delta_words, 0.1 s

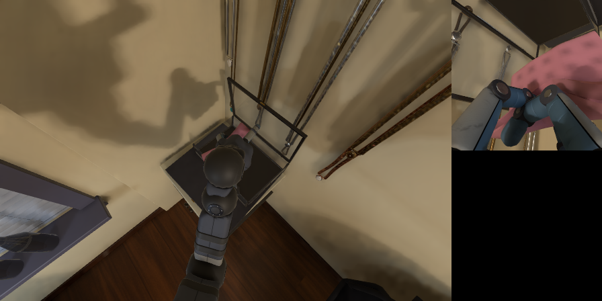R 35 486 273, 15 79 59, -74 -31 60, 18, tips 0 16 123, -21 1 92, -3 50 150, -92 0 144. Base. Camera 831, 0 87 49, 100 0 0

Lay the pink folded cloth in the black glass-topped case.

R down 20 close 15t500506494i500499502m503479496r500500500 B500500500
